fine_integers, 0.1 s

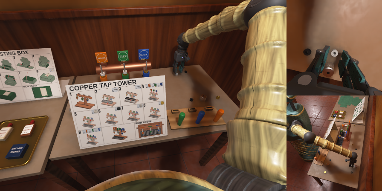R 812 -626 766, 0 0 -100, 24 97 0, 37. Base. Camera 126 -34 1321, 66 -29 -69, -40 -92 0
81243,-62559,76610,-3746,-31177,-58,3694,0,0,0

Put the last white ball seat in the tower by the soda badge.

81267,-62479,76333,-3756,-31213,-39,3694,2,0,-2
